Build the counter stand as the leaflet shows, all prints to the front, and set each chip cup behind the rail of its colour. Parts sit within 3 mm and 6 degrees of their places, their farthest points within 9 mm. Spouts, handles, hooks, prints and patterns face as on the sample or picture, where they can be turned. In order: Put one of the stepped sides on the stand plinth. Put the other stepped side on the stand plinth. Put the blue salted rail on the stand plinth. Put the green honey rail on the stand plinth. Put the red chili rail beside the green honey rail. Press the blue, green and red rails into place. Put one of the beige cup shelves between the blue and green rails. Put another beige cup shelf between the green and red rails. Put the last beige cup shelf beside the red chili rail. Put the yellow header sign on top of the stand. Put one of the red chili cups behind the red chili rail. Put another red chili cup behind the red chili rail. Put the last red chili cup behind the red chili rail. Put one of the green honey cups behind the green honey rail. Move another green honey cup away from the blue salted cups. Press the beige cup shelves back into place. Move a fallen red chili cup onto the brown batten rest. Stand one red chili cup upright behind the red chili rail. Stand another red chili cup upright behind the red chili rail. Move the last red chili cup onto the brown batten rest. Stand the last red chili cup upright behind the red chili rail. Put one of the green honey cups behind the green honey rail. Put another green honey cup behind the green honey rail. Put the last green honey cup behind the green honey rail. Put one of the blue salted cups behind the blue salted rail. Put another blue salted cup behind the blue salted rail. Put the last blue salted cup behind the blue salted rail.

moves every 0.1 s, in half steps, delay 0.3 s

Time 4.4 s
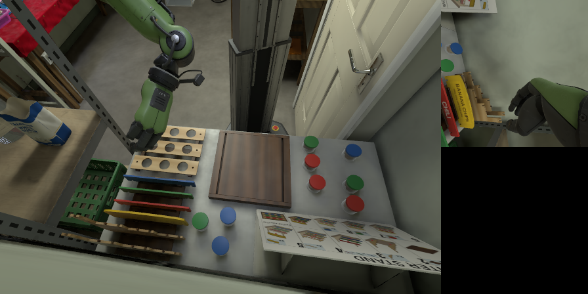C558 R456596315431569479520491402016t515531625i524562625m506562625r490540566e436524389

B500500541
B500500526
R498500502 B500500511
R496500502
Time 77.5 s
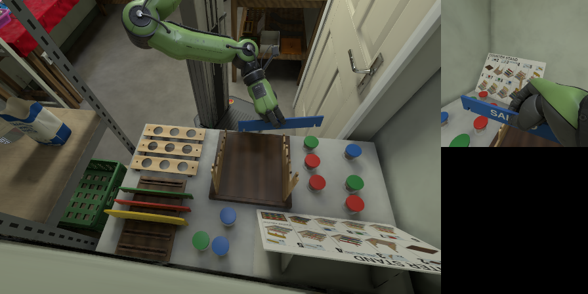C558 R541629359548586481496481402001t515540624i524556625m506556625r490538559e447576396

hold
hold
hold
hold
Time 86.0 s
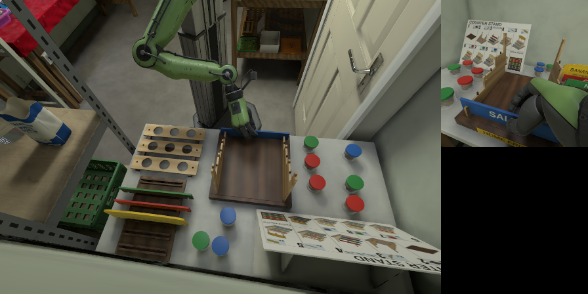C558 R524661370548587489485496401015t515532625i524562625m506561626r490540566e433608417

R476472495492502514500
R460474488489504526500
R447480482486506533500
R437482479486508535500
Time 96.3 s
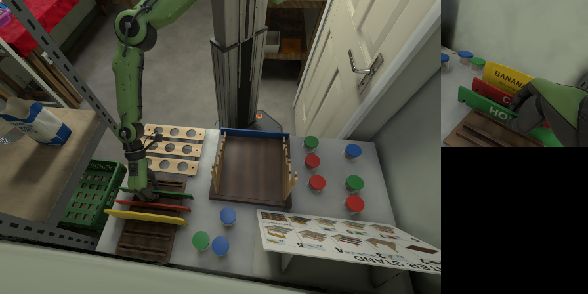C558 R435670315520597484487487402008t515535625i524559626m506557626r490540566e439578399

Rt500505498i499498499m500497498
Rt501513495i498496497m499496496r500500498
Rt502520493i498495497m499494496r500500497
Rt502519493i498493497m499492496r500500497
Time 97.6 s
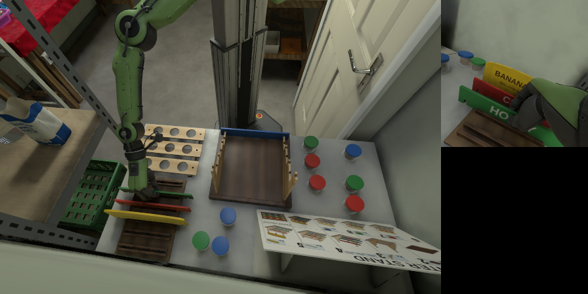C558 R435670315520597485487487402001t515539624i523555625m506555626r490538559e439578399

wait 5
R498494500500500496500
R496488500500498494500
R496486500501498492500
R496486500501498490500
R496486500501498490500
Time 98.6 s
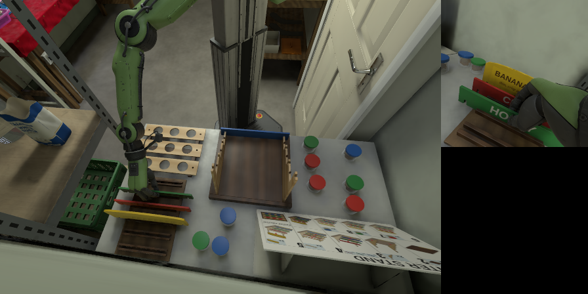C558 R435669315522596485487487402001t515539624i523555625m506555626r490537559e439577398

R496486500501498490500
R496486500499500490500
R496488500499500490500
R498488498503504492500
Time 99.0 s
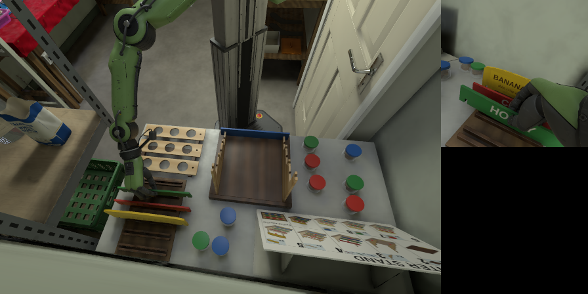C558 R434666315528595486488489401001t515539624i523555625m506554626r490537559e439576398

R501486492506508494500
R507482482510514497500
R516480477512520497500
R526476472510524499500
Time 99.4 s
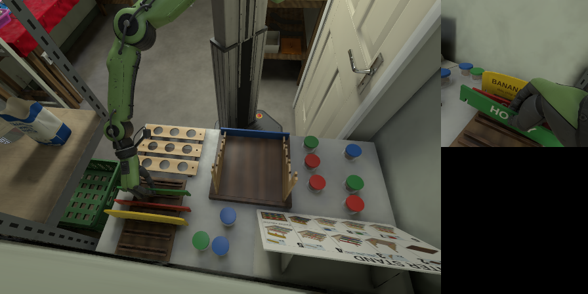C558 R434663315534593486485490402001t515539624i523555625m506554626r490537559e439575397

R534474468508524501500
R540474467504524502500
R544478469500522504500
R546480473496518506500
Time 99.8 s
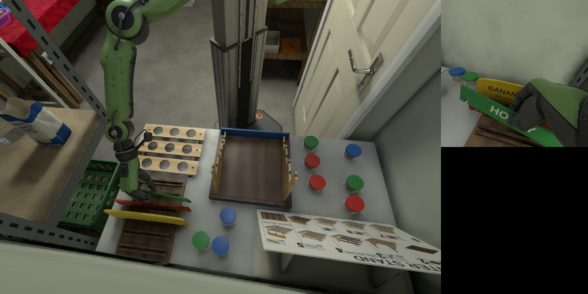C558 R438659310534593487471498404001t515539624i523555625m506554626r490537559e439565391

R546482477493516508500
R543482483491514509500
R541480487489514511500
R541478491487512511500
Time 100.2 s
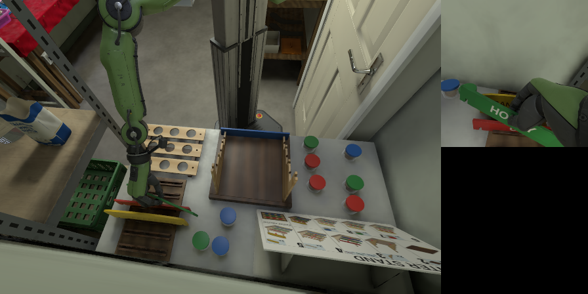C558 R446655303528594482457496410001t515539624i523555625m506554626r490537559e441558385

R540476495487512511500e505494492
R540474499487512511500e505496492
R538472501487510511500e502500494
R540470503487510511500e500506500
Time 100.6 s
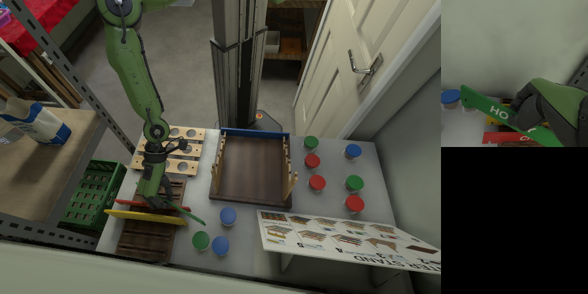C558 R455651300519594472449485415001t515539624i523555625m506554626r490537559e442556383

R540468507487510511500e497516508
R539464511487512509500
R541460513489512509500
R543458515489512509500
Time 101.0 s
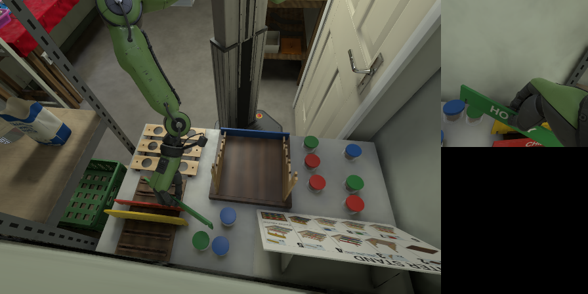C558 R462645300508592463445473421001t515539624i523555625m506554626r490537559e442557383

R545454517491512507500
R545450519492512505500
R546448523494512506500
R548446525496512504500
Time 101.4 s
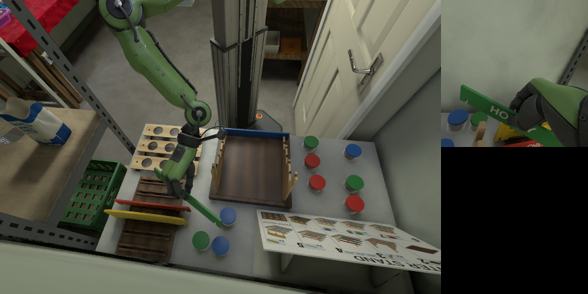C558 R471636303499589455440464429001t515539624i523555625m506554626r490537559e442562385

R552444530498512502500
R556442532500512500500
R558442536502510498500
R557446538504508496500
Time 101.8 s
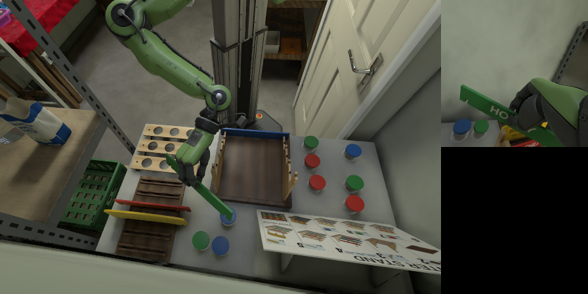C558 R480626308492587452435459436001t515539624i523555625m506554626r490537559e443571387

R553450538506506494500
R540462529506504494500
R527474520
R513488509502500498500
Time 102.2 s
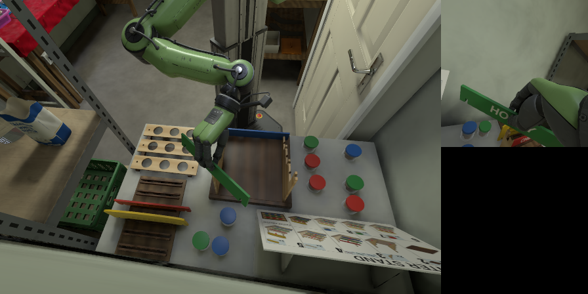C558 R492614315490589455430462439001t515539624i523555625m506554626r490537559e450584387

hold
R500498500
hold
hold
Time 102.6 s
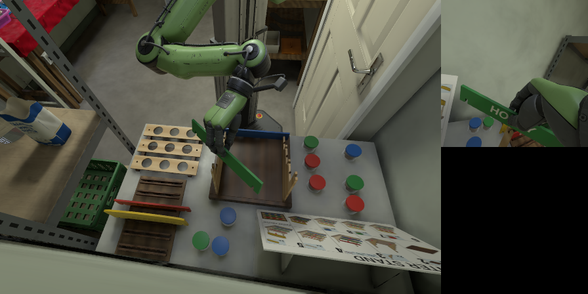C558 R497609319492590458429465439001t515539624i523555625m506554626r490537559e453588386

hold
B496500503
B484500509
R498500502 B467499518
B454499528
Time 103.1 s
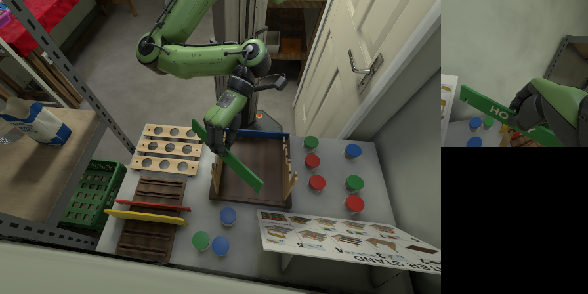C558 R497609319492590457429465439001t515539624i523555625m506554626r490537559e453588386

R495494512 B448498532
R499496506 B451498529
B460499524
B476499514
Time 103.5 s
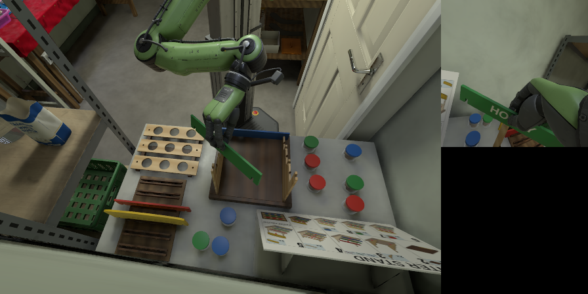C558 R496609329494590457432465436001t515539624i523555625m506554626r490537559e447588395

R503504494
hold
R505502495
hold
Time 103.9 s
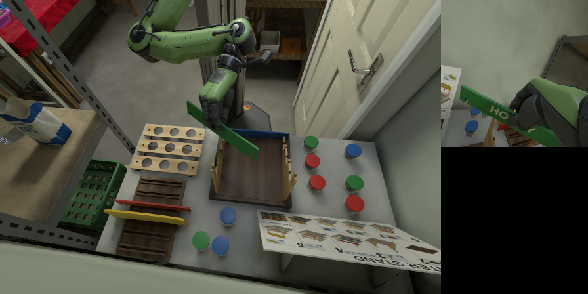C558 R495609339497590457436465432001t515539624i523555625m506554626r490537559e444588400

hold
hold
hold
hold
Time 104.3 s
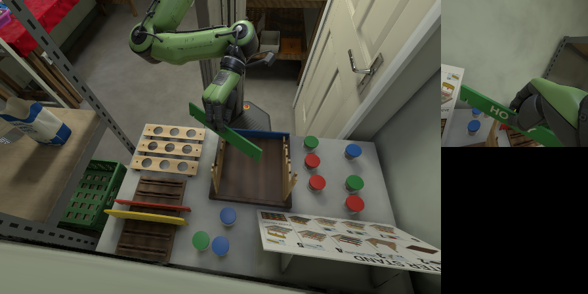C558 R496609337496590457436465432001t515539624i523555625m506554626r490537559e444588400

hold
hold
R505506505502496500500
R513518508506490501500
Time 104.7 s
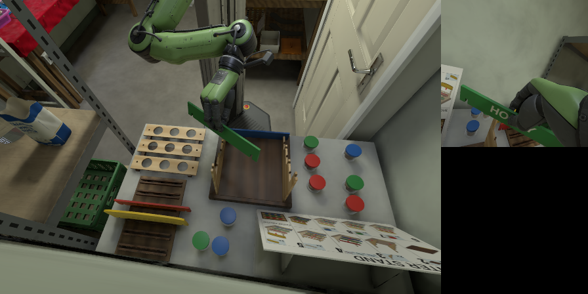C558 R496609338496590457435465432001t515539624i523555625m506554626r490537559e444588400

R526534513510484500500
R535546518513478498500
R541554521514472499500
R544556524514470499500
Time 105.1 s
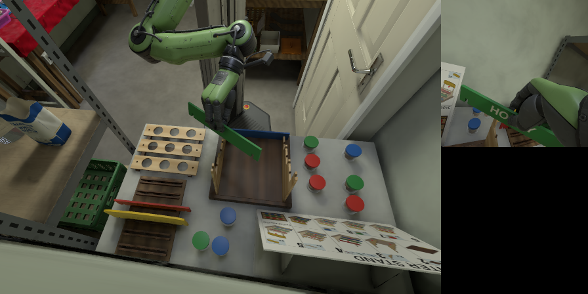C558 R497612339498591459439467428001t515539624i523555625m506554626r490537559e445590402

R547558523513470496500
R549560521511468496500
R549562521511468496500
R549562521509468495500
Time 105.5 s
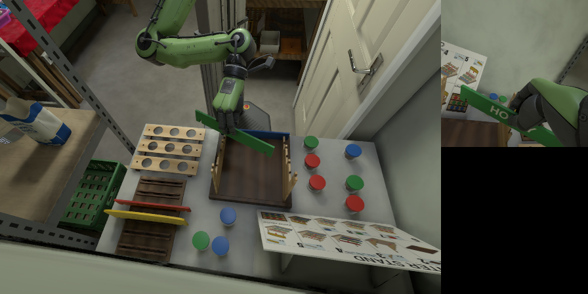C558 R506623344506595469454475415001t515539624i523555625m506554626r490537559e446598408

R547562521509470495500
R542562518507472495500
R530550511503478496500
R519534507502484498500
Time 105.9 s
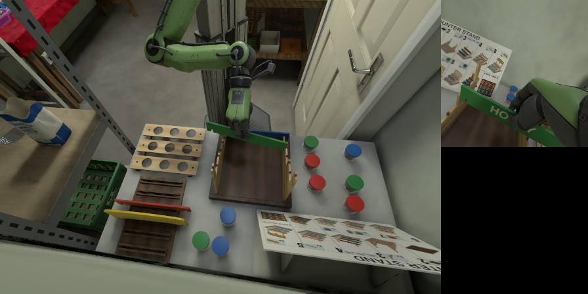C558 R516636348515597479474483405001t515539624i523555625m506554626r490537559e450606416

R508518503
hold
hold
hold
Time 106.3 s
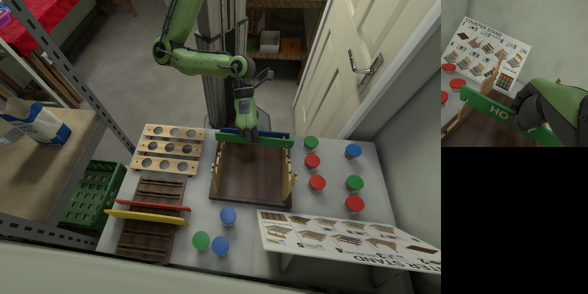C558 R522645350519597484488486402001t515539624i523555625m506554626r490537559e452610421

hold
R502504502
R504508503
R504514501502498498500
R502516500
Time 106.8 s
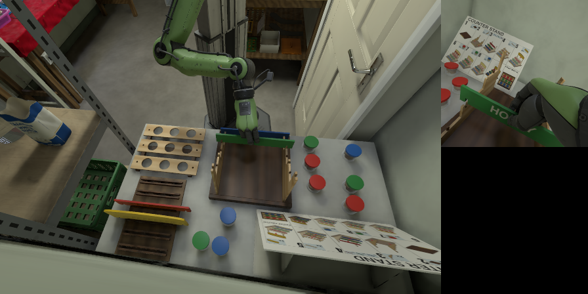C558 R522646350519597484488486402001t515539624i523555625m506554626r490537559e452610421

R500516500
R500514500
R500514500502500500500
R500514500
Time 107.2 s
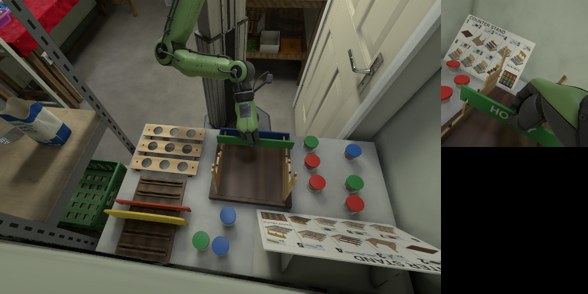C558 R522649350520597485489487401001t515539624i523555625m506554625r490537559e452611422

hold
hold
hold
hold
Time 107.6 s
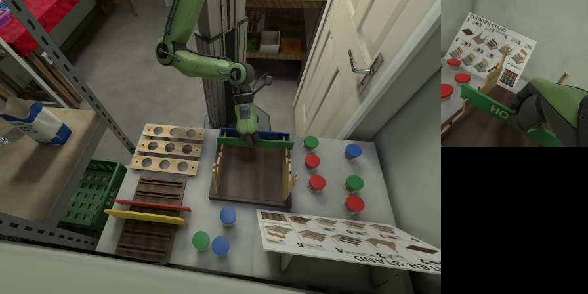C558 R522650351520597486489488401001t515539624i523555625m506554625r490537559e453612423

hold
Rt501515494i499493497m500493496r500503506
R498506500t504530486i497485494m499485492r500504503
R498510500t506541475i495479489m499479487r500502500
R498514500502502500500r500500497
R498518502504500503500r500500497
R496520501r500500497
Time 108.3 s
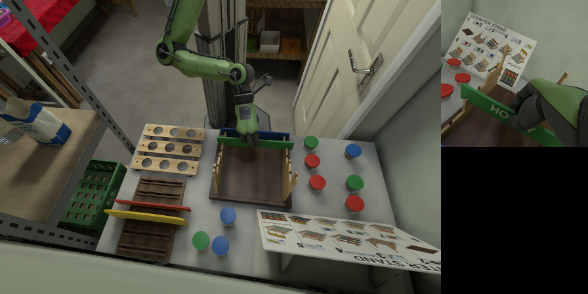C558 R522651351520597486489488401000t516540624i524555625m507554625r490541562e453612423

R496520499504500503500
R498518502504500503500r500501498
hold
R498506502502500502500
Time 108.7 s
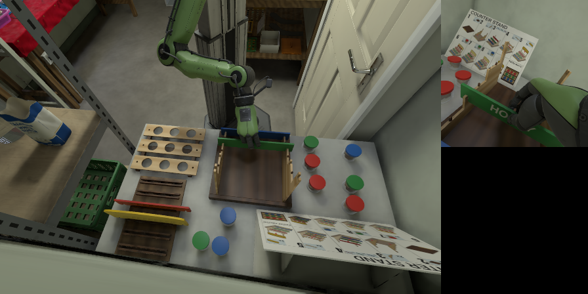C558 R522654351519597488489490401000t517540624i526555625m506554625r490540558e454613424

Ri493478489r499501499
hold
hold
hold
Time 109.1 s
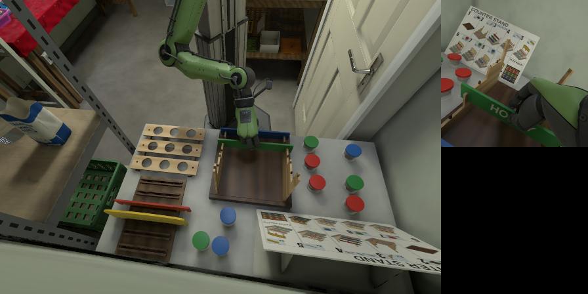C558 R523654351518598488489490401000t517541624i525555625m505554625r490542557e455614424

Rt503531484i497483492m500484491r500501500
Rt501511496i499494498m500494497
Rt500499500i501501500m501500500r500499500
Rt501498500i501502500m502502500r500499500
Rt500497500i500503500m500502500
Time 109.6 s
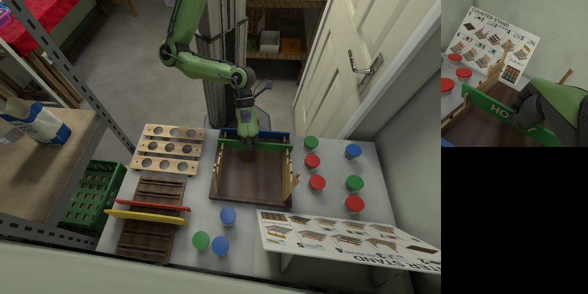C558 R523654351518598488490490401000t515541624i521556625m503555625r489543556e455614424

Rt500496500i500503500m500503500
Rt499494500i501504500m500505500r500499504
Ri501502500m501504500r500499505
Rr501499506
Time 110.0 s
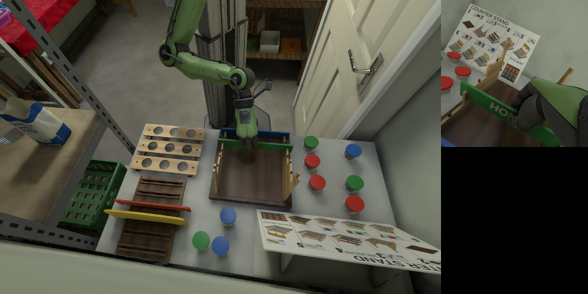C558 R522655351518598489489491401007t516537624i522560625m505558626r489542556e455614424

Rr501499506
hold
R502492500500500502500
R502482500501500506500
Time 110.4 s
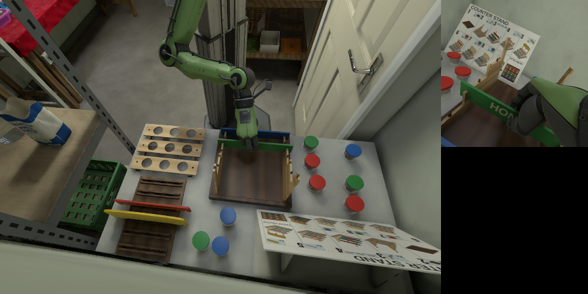C558 R522655351518598489489491401015t515532624i523562625m506562626r490540563e455614424

R502472500501502508500
R502468500500502510500
R498466500500502510500
R488468498498502510500
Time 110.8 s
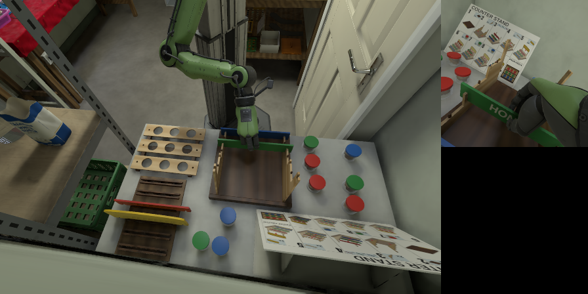C558 R522652351515598489489491401015t515532624i523562625m506562626r490540565e456614423

R460478497494504509500
R430490494492508511500
R410496492493510515500
R402500489493510517500
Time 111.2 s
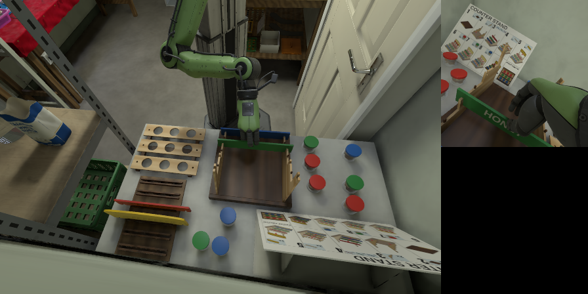C558 R519646350507599487488488401015t515532624i523562625m506562626r490540565e454611420

R401506485495510519500
R402510483495512519500
R402514479497512520500
R401516474497510520500
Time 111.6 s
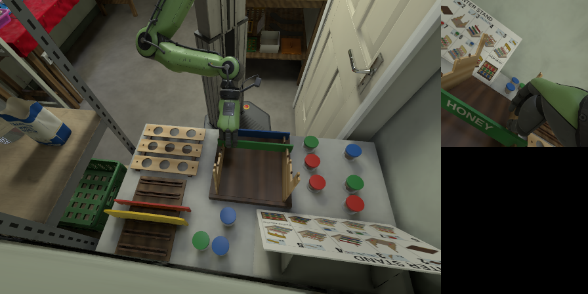C558 R498646348495598482483481403015t515532624i523562625m506562626r490540565e439595415

R404518471497510518500
R406520469496510513500
R414518471496508511500
R423516474498508510500
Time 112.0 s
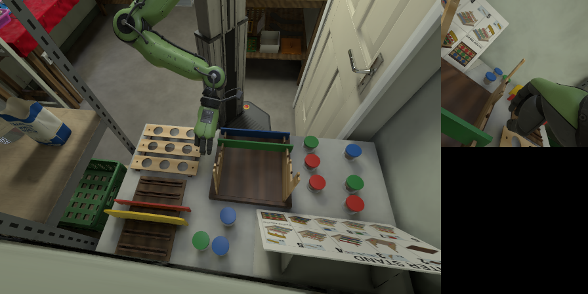C558 R477649343481596480478476405015t515532624i523562625m506562626r490540565e432580409

R442512482499506508500
R462506487
R483502495
R494500499
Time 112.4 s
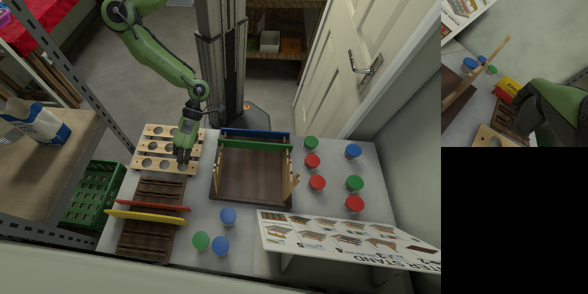C558 R461653337473594480475473407015t515532624i523562625m506562626r490540565e430572406

hold
hold
hold
B502500505
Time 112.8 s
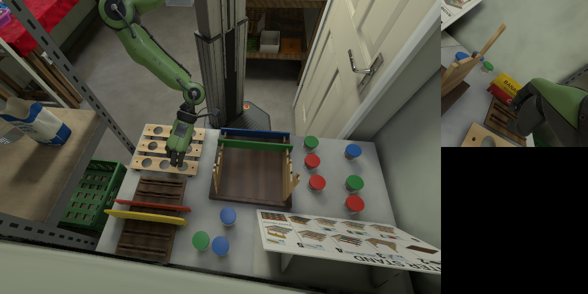C558 R459653336473594479475472407015t515532624i523562625m506562626r490540565e430570406

B506500517
B511500531
R507500497 B512500536
B508500528
hold
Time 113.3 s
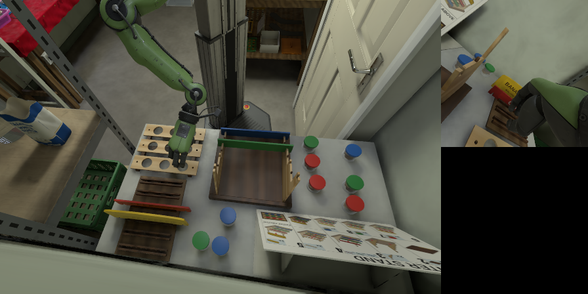C558 R465653334474594478478472407015t515532624i523562625m506562626r490540565e434570401

R493498504
hold
R498498501500500500500
hold
